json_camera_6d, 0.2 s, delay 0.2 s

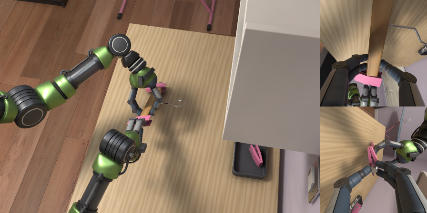R -64 66 1347, 20 -46 87, -5 -89 -46, 9, tips 0 -14 144, 12 12 146, -12 12 146. L -47 16 1421, 7 94 34, 98 -1 -19, 22, tips 0 20 145, 12 -19 146, -12 -19 146. Base. Camera 1308, -1 -57 -82
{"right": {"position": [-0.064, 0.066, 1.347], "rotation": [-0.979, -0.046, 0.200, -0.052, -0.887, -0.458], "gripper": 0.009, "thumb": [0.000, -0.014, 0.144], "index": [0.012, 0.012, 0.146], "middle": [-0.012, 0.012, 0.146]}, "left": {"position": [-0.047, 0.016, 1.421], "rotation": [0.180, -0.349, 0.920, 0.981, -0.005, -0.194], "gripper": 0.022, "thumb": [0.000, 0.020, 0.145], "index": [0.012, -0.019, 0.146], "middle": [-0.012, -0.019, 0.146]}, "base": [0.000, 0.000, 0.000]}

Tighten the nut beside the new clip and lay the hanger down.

{"right": {"position": [-0.067, 0.065, 1.346], "rotation": [-0.565, -0.775, -0.283, 0.802, -0.436, -0.408], "gripper": 0.000, "thumb": [0.000, -0.004, 0.140], "index": [0.012, 0.003, 0.143], "middle": [-0.012, 0.003, 0.142]}, "left": {"position": [-0.047, 0.016, 1.421], "rotation": [0.180, -0.349, 0.920, 0.981, -0.006, -0.194], "gripper": 0.007, "thumb": [0.000, 0.000, 0.136], "index": [0.012, 0.000, 0.138], "middle": [-0.012, -0.002, 0.139]}, "base": [0.000, 0.000, 0.000]}
